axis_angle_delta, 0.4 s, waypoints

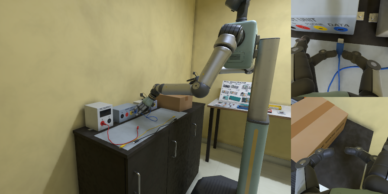R 493 -302 1062, 75 25 -61, 46 -86 21, 21, tips 0 -20 129, 23 102 129, 0 18 131, -23 103 129. L 627 338 902, 49 24 -84, 5 -97 -24, 10, tips 0 14 130, 23 -75 146, 0 -13 131, -23 -84 143. Base. Camera -95 1273 1270, 58 -79 -20, -81 -59 1

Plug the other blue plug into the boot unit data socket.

right position: 0.0 0.0 0.0; gripper: 2.2; thumb: 0.0 0.0 0.0; index: 0.0 0.0 0.0; middle: 0.0 -0.1 0.0; ring: 0.0 0.0 0.0
left position: 0.6 0.1 0.3; rotation: -0.14 0.93 0.33 12.2; gripper: 0.0; thumb: 0.0 -1.1 -0.8; index: 0.0 -0.2 -0.1; middle: 0.0 1.7 -1.0; ring: 0.0 -0.4 -0.3
base: 0.0 0.0 0.0
